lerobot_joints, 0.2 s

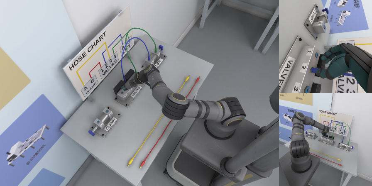R joints -46 63 -64 103 -57 -60 32, 596 41 102, 48 -21 -85, 45 89 3, 27, tips 13 19 104, 20 59 105, 5 59 105. Torso joints 580. Base. Camera 111 510 1152, 33 -38 -86, -82 -56 -7
{"j1.pos": -46.4, "j2.pos": 63.3, "j3.pos": -63.9, "j4.pos": 103.1, "j5.pos": -57.1, "j6.pos": -59.7, "j7.pos": 32.3, "grip.pos": 34, "thumb_x.pos": 12.9, "thumb_y.pos": 19.4, "thumb_z.pos": 104.4, "index_x.pos": 20.3, "index_y.pos": 59.1, "index_z.pos": 105.3, "middle_x.pos": 5.3, "middle_y.pos": 59.1, "middle_z.pos": 105.0, "t1.pos": 579.6, "forward.pos": 0.0, "left.pos": 0.0, "turn_left.pos": 0.0}

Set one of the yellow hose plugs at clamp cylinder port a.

{"j1.pos": -59.7, "j2.pos": 58.3, "j3.pos": -64.9, "j4.pos": 119.4, "j5.pos": -41.2, "j6.pos": -56.1, "j7.pos": 23.3, "grip.pos": 33, "thumb_x.pos": 12.8, "thumb_y.pos": 19.6, "thumb_z.pos": 104.4, "index_x.pos": 20.3, "index_y.pos": 59.1, "index_z.pos": 105.3, "middle_x.pos": 5.1, "middle_y.pos": 59.3, "middle_z.pos": 104.8, "t1.pos": 579.2, "forward.pos": 0.1, "left.pos": 0.0, "turn_left.pos": 0.0}
